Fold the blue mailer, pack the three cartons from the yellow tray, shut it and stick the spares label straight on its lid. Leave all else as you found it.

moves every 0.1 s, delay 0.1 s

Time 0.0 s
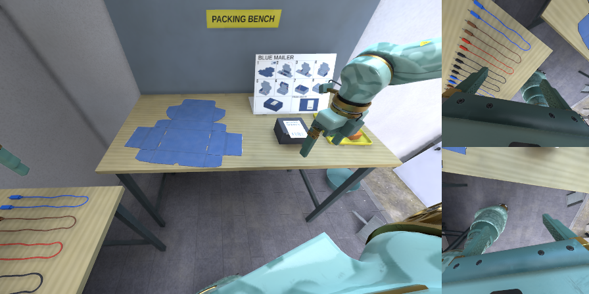C546 R573585330501600499593500538110e617497283 L374577298500600499592500539110e370541229 E477547

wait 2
R497501500500502502500
R492502499500505505500
R488503499500508508500e504507499
R483504500499511511500e505508500
R477504500498514515500e507512500 L500499499
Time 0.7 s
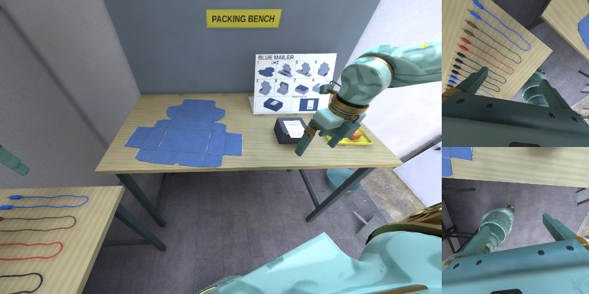C546 R570586330494600500595506531110e619499283 L374577298500600499592500539110e370541229 E477547

R471503501497517519500e510517500
R466501502496521521500e511520500
R463498504494524524500e511523500
R458495506491527527500e511527501
R455490509488529529500e510531503
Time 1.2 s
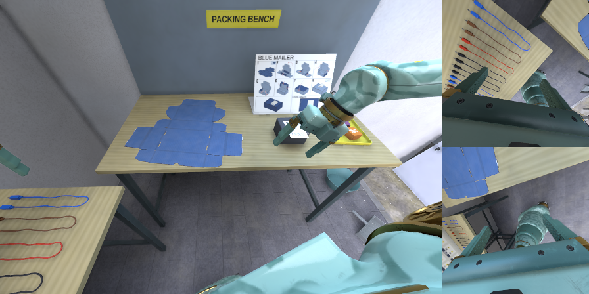C546 R552588331456590502589544491110e623508284 L374577298500600499592500539110e370541229 E477547

R453485512484532532500e509533504
R454480515480534535500
R456476519476534536500
R459474522471534537500
R463474526465534539500
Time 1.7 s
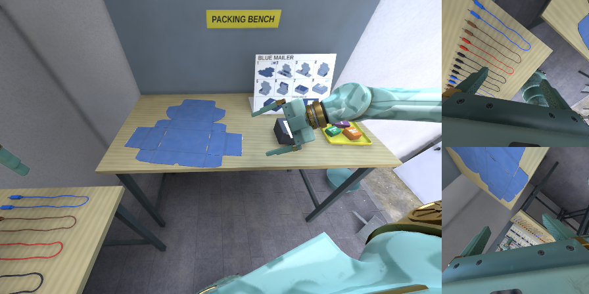C546 R528578339417553516528566430110e627526286 L374577298500600499592500539110e370541229 E477547

R467476528460533540500
R471480530457530539500
R472486530452529540500
R474494529449527538500
R475504526447525536500e476536523
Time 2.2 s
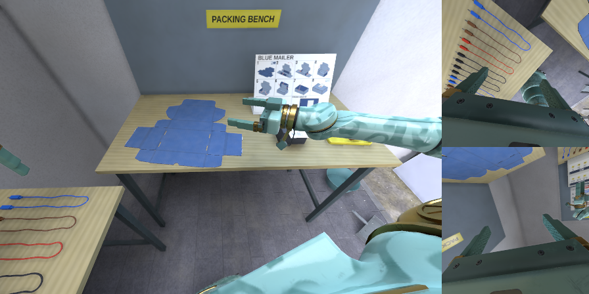C546 R511569355412513545454486412110e623548294 L374577298500600499592500539110e370541229 E477547

R474514522445523534500e473533524
R473522516445521531500e469528525
R472529510445521528500e467522525
R471534504445520525500e465517525
R471536499447520521500e464511525
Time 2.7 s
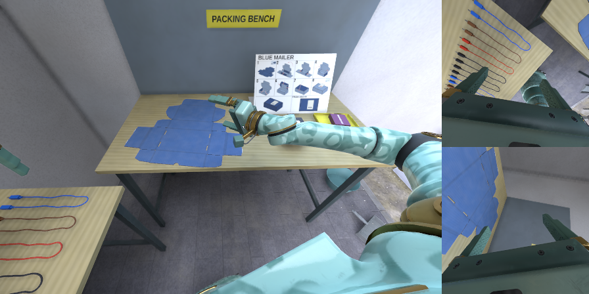C546 R497580364427523564466406495110e608564307 L374577298500600499592500539110e370541229 E477547

R474536494450521516500e464504524
R477534491452522513500e465498523
R480531489454523510500e466494522
R483526488457525508500e466490521
R486521488461526505500e468487519
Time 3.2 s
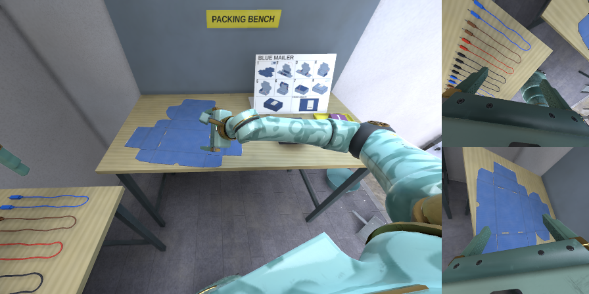C546 R484598360442560554507437577110e590566319 L374577298500600499592500539110e370541229 E477547

R490516488465526503500e470484517
R493512487469527501500e472482515
R496507488472527499500e473480513
R497503488475527498500e474479511
R499500489479526497500e476480509
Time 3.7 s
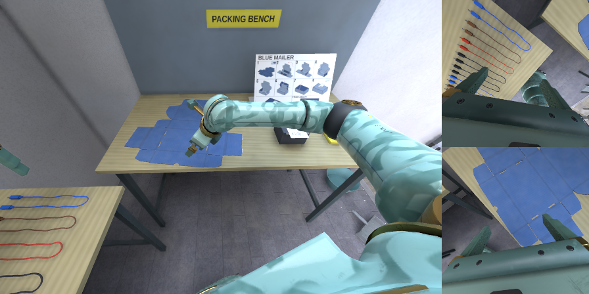C546 R480605354463586536552487585110e574557328 L374577298500600499592500539110e370541229 E477547

R500497490482525496500e476479508
R501495490484524495500e479480506
R502494491487523495500e481482504
R502493492490520495500e484483503
R502492493491518495500
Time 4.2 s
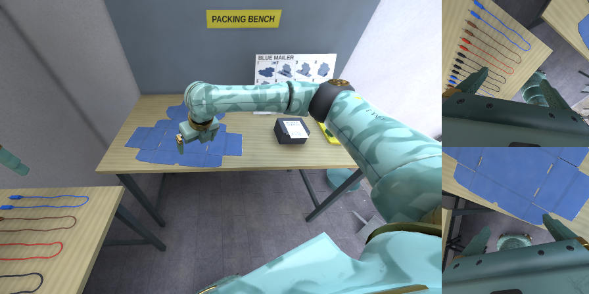C546 R480603350483596522584503554110e563547332 L374577298500600499592500539110e370541229 E477547

R502492494493516496500
R502493495495513496500
R501494495496510497500
R501495497497508498500
R501497498498505498500
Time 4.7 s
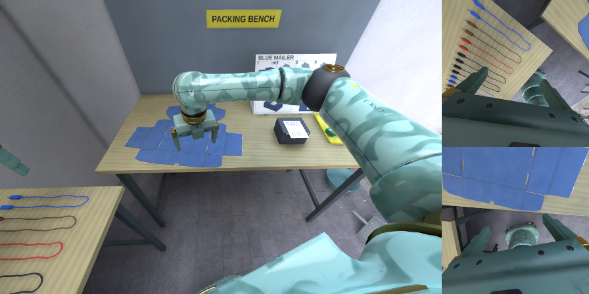C546 R481599347494599515595501532110e556540332 L374577298500600499592500539110e370541229 E477547

R501498499499503499500
R500498499500501500500
hold
hold
hold
B501500499
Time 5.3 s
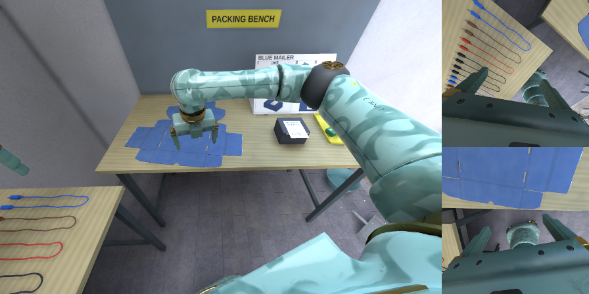C546 R481598347496599513596500527110e555538332 L374577298500600499592500539110e370541229 E477547

B503501497
B506501494
B509502490
B511502487
B514503485
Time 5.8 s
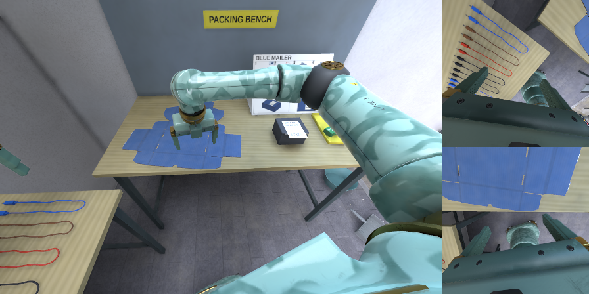C546 R481598347496599513596500527110e555539332 L374577298500600499592500539110e370541228 E477547

B516503483
B518504480
B520504478
B522504476
B523505475
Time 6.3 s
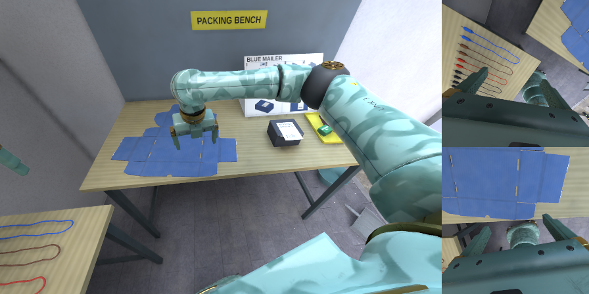C546 R481598347496599513596500527110e555539332 L374577298500600499592500539110e370541229 E477547

B524505474
B526505472
B526505472
B526505471
B526505471
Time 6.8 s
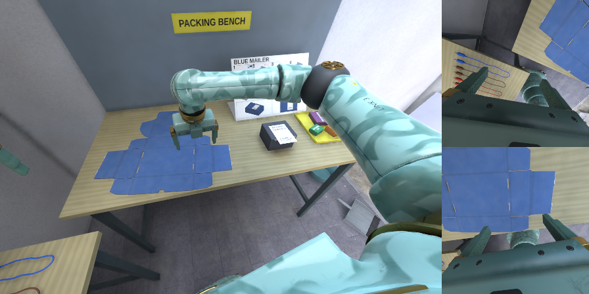C546 R481598347496599513596500527110e555539332 L374577298500600499592500539110e370541229 E477547

B525505472
B525505473
B524504475
B522504476
B520504477
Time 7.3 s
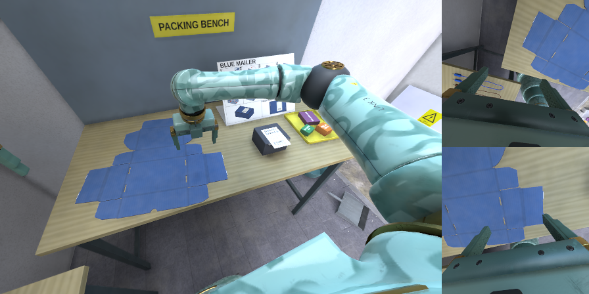C546 R481598347496599513596500527110e555539332 L374577298500600499592500539110e370541227 E477547

B519504479
B517504482
B514503485
B512502487
B509502490
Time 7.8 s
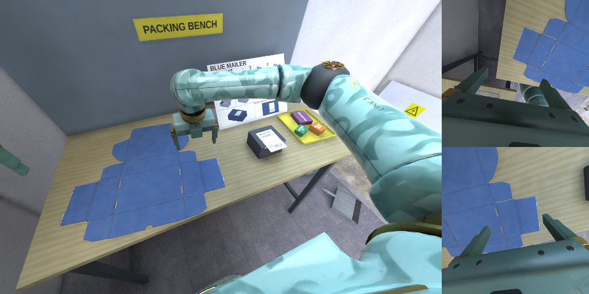C546 R481598347496599513596500527110e555539332 L374577298500600499592500539110e370541228 E477547

B506502493
B504501496
hold
hold
hold
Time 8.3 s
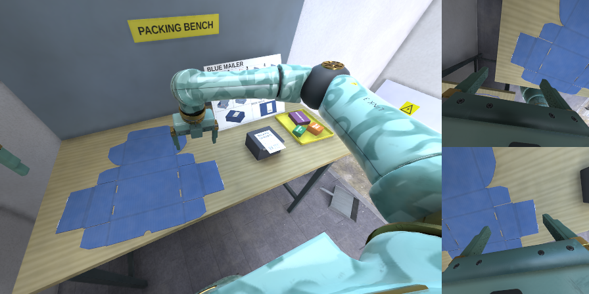C546 R481598347496599513596500527110e555539332 L374577298500600499592500539110e370541229 E477547

hold
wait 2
E501500
E514498
E542495
E574491
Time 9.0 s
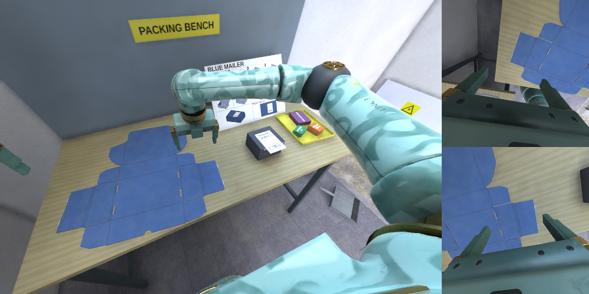C546 R483598347496599513597500526110e557539332 L375577299500600499593500537110e370541230 E478547

E598488
E603487
E586489
E554493
hold
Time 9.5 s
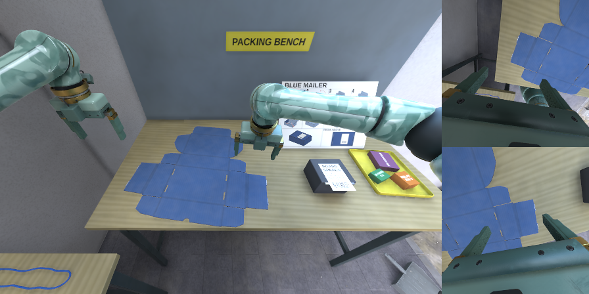C543 R530599344502599514599500486110e592540301 L412578343500600499600500498110e380542282 E502544

hold
hold
hold
hold
hold
R502510505500500500460 L508518510502501500460
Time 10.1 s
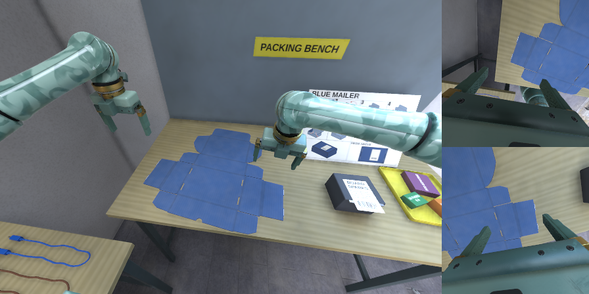C542 R545600339504599513596500472110e600540287 L428578354500600499599500484110e388542298 E509543

R505521511501500500460 L516536522504503499460
R507527515501500500460 L521545528505503499460
R506526515501500500460 L520544527505503499460
R506525513501500499460 L520544526506503499460
R505524513502500499466 L519544526506503499460
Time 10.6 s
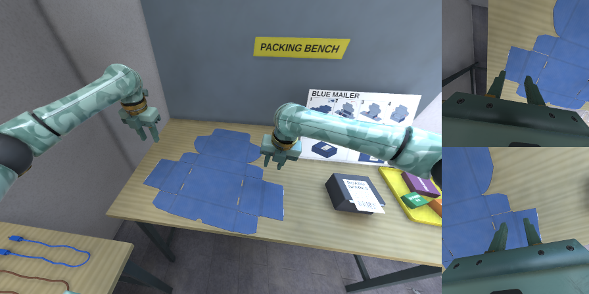C542 R548611345504599514596500472024e598547288 L437598365501600505598500480030e396553302 E509543

R506525514 L520544526506504499500
R506525514 L520544526506504499500
R506525513501500500500 L520543526506503499500
R505525512 L519543525505503499500
R503526508501500500500 L514539517504502499500
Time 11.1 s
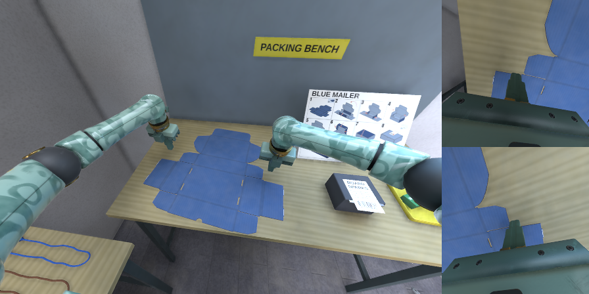C542 R551625352505599516596500472000e594555289 L447621379504599514597500474000e411565307 E509543

R501526504 L508533508
R499521501 L503524502
R499513500501500500500 L501514500
R500507500 L500507500
hold
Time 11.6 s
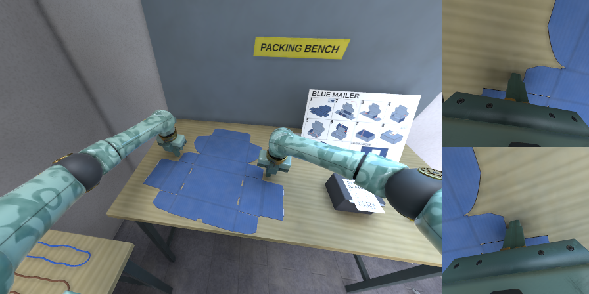C542 R551636354505599517596500473000e590562289 L450635383505599516596500473000e420571308 E509543

hold
hold
L500501500
L500503500
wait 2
R493501502 L506502499
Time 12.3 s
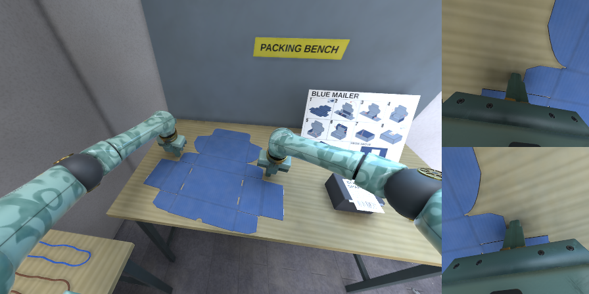C542 R551636355505598517596500473000e590562289 L450635383505598517596500473000e420572308 E509543

R486501504 L511501498
R485501504 L513501498
R490500503 L509500498
R492498502 L507497499
R492494501 L507494499
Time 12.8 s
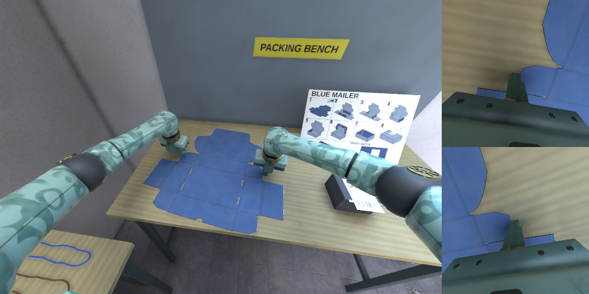C542 R548636356506598516596499472000e586562291 L452635382503599517596501473000e421572308 E509543

R492489500 L508489498500501498500
R491485500 L509486497
R489484501 L511485497
R489484501 L512485497
R488483502 L513485497
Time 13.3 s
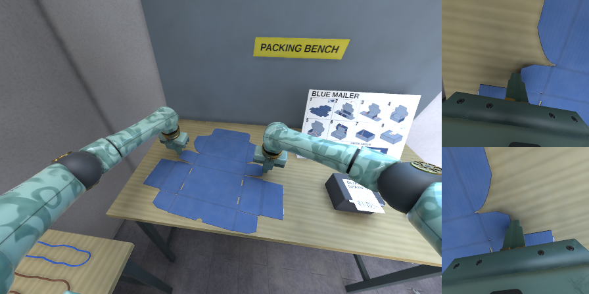C542 R547631356507598516596498472000e586560291 L453630382503598517596502473000e419570309 E509543

R490486501 L510487497
R503500498501499505500 L497501501498500494500
R516514495502500508500 L484516505498500492500
R518523495502500507500 L483524505498500493500
R510523497502500505500 L490523502499500496500
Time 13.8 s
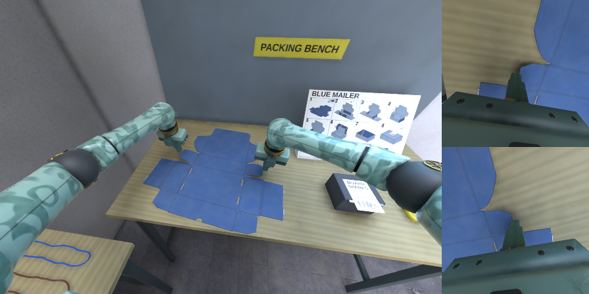C542 R547627356502598517596503473000e591560289 L454627382508598516596497473000e418570308 E509543

R504516498 L496515501500500498500
L499506500
hold
hold
hold
R494499502 L504499498
